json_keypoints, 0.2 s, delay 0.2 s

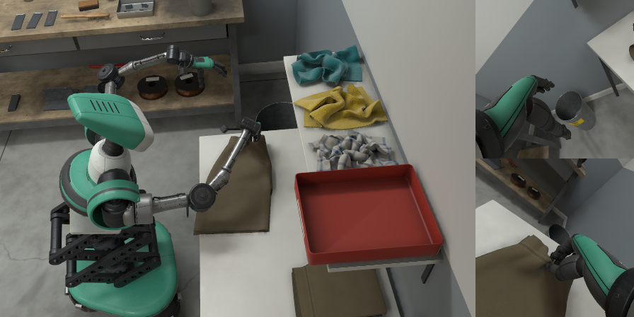R 657 94 833, 2 2 -100, 23 97 3, 0, tips 22 38 124, 23 54 127, 5 49 125, -13 47 122, -27 49 109. L 578 395 948, 27 0 -96, -96 0 -27, 96, tips 15 12 123, 21 -106 124, 4 -106 126, -13 -107 122, -28 -104 102. Base. Camera 366 -1241 2241, 12 66 -74, 97 -24 -6
{"right": {"points": [654.4, 91.2, 952.5, 654.3, 84.2, 832.3, 658.9, 103.7, 832.8], "thumb": [21.6, 37.5, 124.2], "index": [22.8, 54.1, 126.6], "middle": [5.2, 49.3, 125.2], "ring": [-12.6, 47.0, 121.5], "little": [-27.4, 49.1, 109.3]}, "left": {"points": [546.0, 395.0, 1063.9, 522.2, 395.3, 932.7, 634.0, 395.4, 963.8], "thumb": [15.5, 11.8, 123.1], "index": [21.3, -105.8, 124.2], "middle": [3.9, -106.3, 125.7], "ring": [-12.8, -107.4, 121.6], "little": [-28.2, -104.4, 102.2]}, "base": [0.0, 0.0, 0.000]}

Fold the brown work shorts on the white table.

{"right": {"points": [647.4, 63.6, 991.7, 648.2, 63.2, 871.3, 652.9, 82.6, 872.9], "thumb": [19.4, 70.1, 108.4], "index": [18.5, 31.2, 116.5], "middle": [5.2, 39.2, 120.3], "ring": [-12.5, 47.2, 121.1], "little": [-27.3, 49.7, 109.3]}, "left": {"points": [546.3, 394.8, 1063.1, 522.4, 395.2, 932.0, 634.2, 395.3, 962.9], "thumb": [15.5, 11.9, 123.0], "index": [21.2, -105.9, 124.4], "middle": [3.9, -106.4, 125.6], "ring": [-12.7, -107.3, 121.7], "little": [-27.8, -104.3, 102.0]}, "base": [0.1, 0.0, 0.000]}
